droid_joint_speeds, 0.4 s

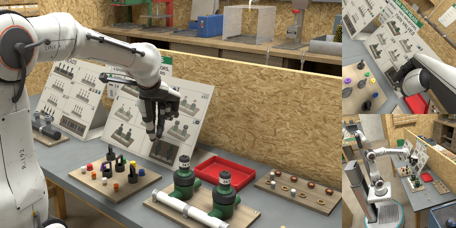R joints -23 -6 115 1 39 -29, 533 252 141, 3 -1 -100, 82 57 2, 1, tips 22 54 177, 34 76 178, 9 78 178, -14 60 81, -31 59 74. Torso joints 352. Base. Camera -71 -568 581, 59 72 -35, 77 -63 0

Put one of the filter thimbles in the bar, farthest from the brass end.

[-0.56, 0.07, -0.09, -0.47, -0.04, 0.74, 1.00, 0.000, 0.000, 0.000, 0.000, 0.000, 0.000, 0.000, 0.000, 0.000, 0.000, 0.000, 0.000, 0.000, 0.000, 0.000, 0.000, 0.000, 0.000, 0.000]
